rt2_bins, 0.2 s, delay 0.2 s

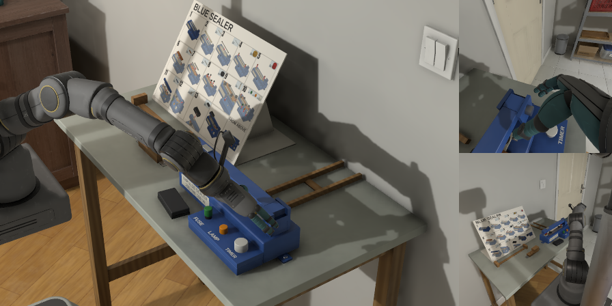R 416 -543 113, 65 21 -73, 4 -97 -25, 75, tips 13 -5 104, 17 82 106, 3 82 105. Base. Camera -274 -1526 1018, 45 71 -54, 85 -53 0

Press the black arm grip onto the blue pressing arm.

0 116 139 140 116 135 150 74 128 129 128 128 126 128 128 125 128 128 128 128
